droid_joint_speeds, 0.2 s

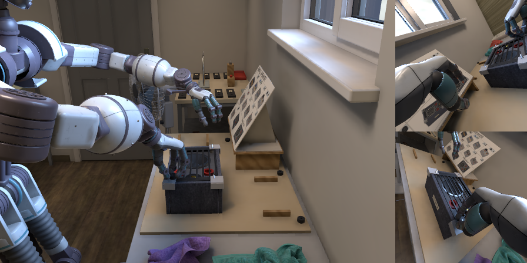R joints 104 53 -114 128 46 -44 54, 538 -79 1006, 2 2 -100, 75 66 3, 6, tips 23 45 152, 34 68 153, 4 75 154. L joints 58 74 -62 99 134 -27 -65, 679 356 1035, 32 -35 -88, -58 67 -47, 58, tips 22 -18 153, 34 -97 155, 9 -97 155. Torso joints 552. Base. Camera 657 -1185 1588, -2 93 -37, 100 1 -3

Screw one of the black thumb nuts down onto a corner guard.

[-0.13, -0.07, 0.18, 0.17, -0.44, -0.68, 0.98, 1.00, 0.000, 0.000, 0.000, 0.000, 0.000, 0.000, 0.000, 0.000, 0.000, 0.03, 0.02, 0.01, 0.02, -0.01, 0.00, 0.02, 0.51, 0.000, 0.000, 0.000, 0.000, 0.000, 0.000, 0.000, 0.000, 0.000, -0.009, 0.000, 0.000, 0.00]
